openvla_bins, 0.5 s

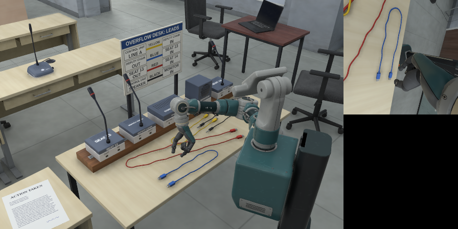R 30 173 1554, -46 88 11, 85 40 33, 17, tips 15 24 124, 15 69 125, 6 43 74, -10 40 66, -21 39 59. Base. Camera 1128, 0 -84 -55

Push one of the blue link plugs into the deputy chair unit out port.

113 135 128 106 188 135 45 128 128 128 128 128 128 128 128 128 128 128 128 128 128 128 128 128 128
